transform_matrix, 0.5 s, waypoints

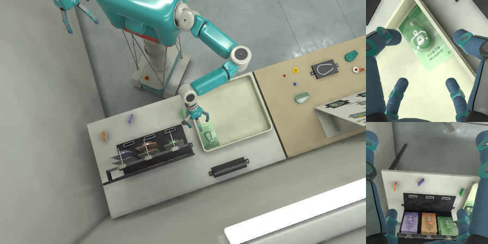R 333 -69 497, 0 0 -100, 0 100 0, 126, tips 0 -73 123, 72 0 123, 0 72 123, -72 0 123. L 488 509 131, 37 46 -80, 67 -74 -12, 79, tips 0 46 123, 46 0 123, 0 -46 123, -46 0 123. Base. Camera 662 488 1201, -14 -5 -99, -38 93 0
right matrix: -1.000 -0.003 0.001 0.333 -0.003 1.000 -0.004 -0.069 -0.001 -0.004 -1.000 0.497; gripper: 0.126; thumb: 0.000 -0.073 0.123; index: 0.072 0.000 0.123; middle: 0.000 0.072 0.123; ring: -0.072 0.000 0.123
left matrix: 0.646 0.668 0.369 0.488 0.493 -0.735 0.465 0.509 0.582 -0.118 -0.805 0.131; gripper: 0.079; thumb: 0.000 0.046 0.123; index: 0.046 0.000 0.123; middle: 0.000 -0.046 0.123; ring: -0.046 0.000 0.123
base: 0.000 0.000 0.000

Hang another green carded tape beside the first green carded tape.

right matrix: -1.000 0.000 -0.001 0.333 0.000 1.000 0.001 -0.068 0.001 0.001 -1.000 0.497
left matrix: 0.358 0.912 0.201 0.495 0.879 -0.401 0.258 0.544 0.316 0.084 -0.945 0.111; gripper: 0.080; thumb: 0.000 0.047 0.123
